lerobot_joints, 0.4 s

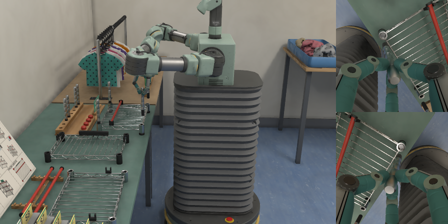R joints 95 46 -83 137 -129 117 51, 380 -184 224, 17 0 -99, -99 0 -17, 10, tips 0 -13 145, 12 7 145, -10 6 145. L joints 97 31 -84 133 -129 117 63, 380 103 224, 17 0 -99, 99 0 17, 10, tips 0 12 145, 11 -7 145, -12 -7 145. Torso joints 275. Base. Camera 152 2045 850, 5 -93 -35, -100 -5 0
{"right_j1.pos": 95.4, "right_j2.pos": 46.2, "right_j3.pos": -82.9, "right_j4.pos": 136.9, "right_j5.pos": -128.5, "right_j6.pos": 116.9, "right_j7.pos": 51.5, "right_grip.pos": 7, "right_thumb_x.pos": 0.0, "right_thumb_y.pos": -12.8, "right_thumb_z.pos": 145.0, "right_index_x.pos": 11.9, "right_index_y.pos": 6.7, "right_index_z.pos": 144.9, "right_middle_x.pos": -10.1, "right_middle_y.pos": 6.0, "right_middle_z.pos": 144.9, "left_j1.pos": 96.5, "left_j2.pos": 31.2, "left_j3.pos": -84.4, "left_j4.pos": 132.9, "left_j5.pos": -128.5, "left_j6.pos": 116.6, "left_j7.pos": 62.7, "left_grip.pos": 7, "left_thumb_x.pos": 0.0, "left_thumb_y.pos": 11.9, "left_thumb_z.pos": 145.4, "left_index_x.pos": 10.7, "left_index_y.pos": -6.7, "left_index_z.pos": 145.1, "left_middle_x.pos": -12.0, "left_middle_y.pos": -7.0, "left_middle_z.pos": 145.2, "t1.pos": 275.2, "forward.pos": 0.0, "left.pos": 0.0, "turn_left.pos": 0.0}

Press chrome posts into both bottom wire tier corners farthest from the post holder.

{"right_j1.pos": 91.7, "right_j2.pos": 49.1, "right_j3.pos": -86.1, "right_j4.pos": 137.6, "right_j5.pos": -133.5, "right_j6.pos": 113.8, "right_j7.pos": 50.3, "right_grip.pos": 7, "right_thumb_x.pos": 0.0, "right_thumb_y.pos": 6.6, "right_thumb_z.pos": 132.9, "right_index_x.pos": -12.3, "right_index_y.pos": -9.0, "right_index_z.pos": 126.8, "right_middle_x.pos": 14.2, "right_middle_y.pos": -7.9, "right_middle_z.pos": 126.4, "left_j1.pos": 92.6, "left_j2.pos": 34.8, "left_j3.pos": -87.6, "left_j4.pos": 134.8, "left_j5.pos": -133.3, "left_j6.pos": 113.5, "left_j7.pos": 62.6, "left_grip.pos": 8, "left_thumb_x.pos": 0.0, "left_thumb_y.pos": -8.3, "left_thumb_z.pos": 133.4, "left_index_x.pos": -14.1, "left_index_y.pos": 6.8, "left_index_z.pos": 127.1, "left_middle_x.pos": 13.9, "left_middle_y.pos": 8.3, "left_middle_z.pos": 126.1, "t1.pos": 275.2, "forward.pos": 0.0, "left.pos": 0.0, "turn_left.pos": 0.0}
